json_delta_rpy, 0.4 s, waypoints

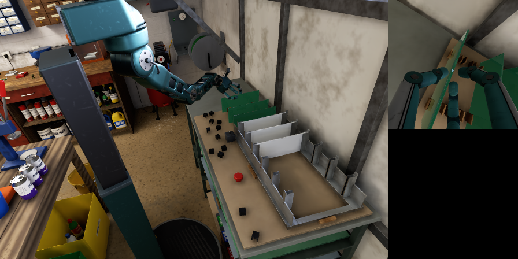R 691 282 122, 69 -23 -68, -31 -95 0, 22, tips 0 -19 152, 16 9 152, -17 10 152. Base. Camera -77 -730 766, 33 75 -57, 86 -49 -14

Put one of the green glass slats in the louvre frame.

{"arm": {"position": {"x": -0.1, "y": 0.0, "z": -14.7}, "rotation": {"roll": 0.1, "pitch": 0.1, "yaw": 0.1}, "grip": 0.08, "thumb": {"thumb_x": 0.0, "thumb_y": 6.1, "thumb_z": 0.0}, "index": {"index_x": -4.0, "index_y": -2.0, "index_z": 0.0}, "middle": {"middle_x": 4.0, "middle_y": -2.0, "middle_z": 0.0}}, "base": {"forward": -0.2, "left": 0.0, "turn_left": 0.0}}
